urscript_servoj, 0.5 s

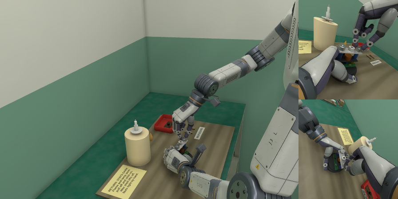R joints 30 40 -66 108 29 -51 23, 448 -77 119, 0 0 -100, 74 68 0, 1, tips 14 35 124, 16 60 126, 6 44 74, -10 40 66, -22 39 60. L joints 15 19 -62 67 1 15 83, 445 -64 35, -2 -87 -50, -97 14 -20, 85, tips 15 4 124, 21 -95 125, 5 -98 125, -13 -103 121, -28 -107 100. Torso joints 868. Base. Camera 181 748 696, 40 -81 -43, -91 -42 -6
servoj([0.5269, 0.6930, -1.1589, 1.8852, 0.5114, -0.8840, 0.4093]) # right
rq_move(251) # right
set_thumb([0.014, 0.035, 0.124]) # right
set_index([0.016, 0.060, 0.126]) # right
set_middle([0.006, 0.044, 0.074]) # right
set_ring([-0.010, 0.040, 0.066]) # right
set_little([-0.022, 0.039, 0.060]) # right
servoj([0.2635, 0.3279, -1.0763, 1.1642, 0.0239, 0.2606, 1.4550]) # left
rq_move(28) # left
set_thumb([0.015, 0.004, 0.124]) # left
set_index([0.021, -0.095, 0.125]) # left
set_middle([0.005, -0.098, 0.125]) # left
set_ring([-0.013, -0.103, 0.121]) # left
set_little([-0.028, -0.107, 0.100]) # left
set_torso([0.868])
set_base([0.000, 0.000, 0.0000])

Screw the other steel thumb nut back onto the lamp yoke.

servoj([0.2462, 0.2905, -0.9232, 1.8418, -0.2622, -1.6048, 1.3229]) # right
rq_move(255) # right
set_thumb([0.018, 0.036, 0.124]) # right
set_index([0.015, 0.060, 0.126]) # right
set_ring([-0.010, 0.041, 0.066]) # right
set_little([-0.021, 0.039, 0.059]) # right
servoj([0.2662, 0.3256, -1.0789, 1.1583, 0.0248, 0.2616, 1.4579]) # left
rq_move(37) # left
set_thumb([0.015, 0.002, 0.124]) # left
set_middle([0.004, -0.096, 0.125]) # left
set_ring([-0.013, -0.102, 0.121]) # left
set_little([-0.028, -0.106, 0.100]) # left
set_base([0.000, 0.000, -0.0003])
